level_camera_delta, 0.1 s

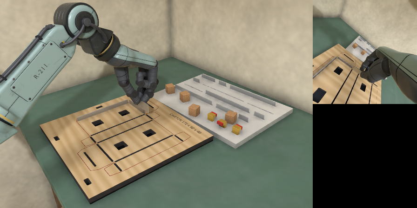R -63 353 678, 7 100 1, 80 -6 60, 0, tips 19 48 148, 30 65 150, 8 64 149, -13 51 68. Base. Camera 447, -3 48 87, 100 5 0

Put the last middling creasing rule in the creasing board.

R473501459498501500500t501515495i498493498m499493497r500501500 B500500500
